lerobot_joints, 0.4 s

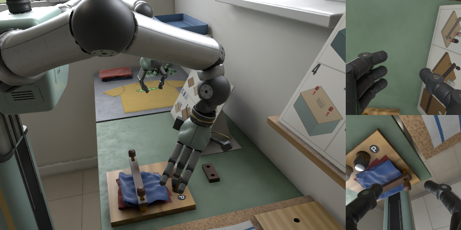R joints 117 43 -133 97 -76 35 -111, 457 -307 181, -36 8 -93, -38 -92 7, 59, tips 0 -39 144, 23 102 130, 0 38 146, -23 98 133. L joints 123 58 -126 126 -74 10 -19, 425 298 192, 0 0 -100, 99 12 0, 46, tips 0 33 145, 23 -31 146, 0 -31 146, -23 -31 147. Torso joints 740. Base. Camera 377 -990 662, 9 90 -43, 99 -12 -6
{"right_j1.pos": 117.1, "right_j2.pos": 42.7, "right_j3.pos": -132.6, "right_j4.pos": 97.2, "right_j5.pos": -76.2, "right_j6.pos": 35.3, "right_j7.pos": -111.4, "right_grip.pos": 47, "right_thumb_x.pos": 0.0, "right_thumb_y.pos": -39.1, "right_thumb_z.pos": 144.5, "right_index_x.pos": 23.0, "right_index_y.pos": 102.1, "right_index_z.pos": 129.7, "right_middle_x.pos": 0.0, "right_middle_y.pos": 37.8, "right_middle_z.pos": 146.5, "right_ring_x.pos": -23.0, "right_ring_y.pos": 98.0, "right_ring_z.pos": 133.2, "left_j1.pos": 123.2, "left_j2.pos": 58.1, "left_j3.pos": -126.0, "left_j4.pos": 126.2, "left_j5.pos": -74.2, "left_j6.pos": 9.5, "left_j7.pos": -19.3, "left_grip.pos": 36, "left_thumb_x.pos": 0.0, "left_thumb_y.pos": 32.5, "left_thumb_z.pos": 145.2, "left_index_x.pos": 23.0, "left_index_y.pos": -30.9, "left_index_z.pos": 146.5, "left_middle_x.pos": 0.0, "left_middle_y.pos": -30.9, "left_middle_z.pos": 146.2, "left_ring_x.pos": -23.0, "left_ring_y.pos": -30.6, "left_ring_z.pos": 146.6, "t1.pos": 740.3, "forward.pos": 0.0, "left.pos": 0.0, "turn_left.pos": 0.0}

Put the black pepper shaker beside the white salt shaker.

{"done": true}
